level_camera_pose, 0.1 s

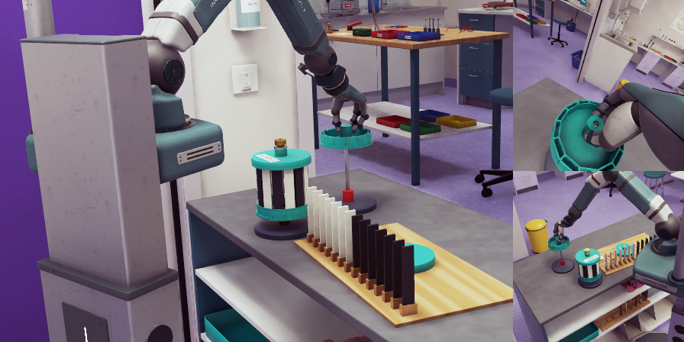R 205 412 1967, -14 95 29, 90 0 44, 23, tips 15 27 124, 21 64 125, 4 64 125. Base. Camera 628, -2 25 97, 100 6 0
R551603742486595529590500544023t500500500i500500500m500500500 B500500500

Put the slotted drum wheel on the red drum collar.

R551611742487595529590500543008t501515496i499490497m501495498
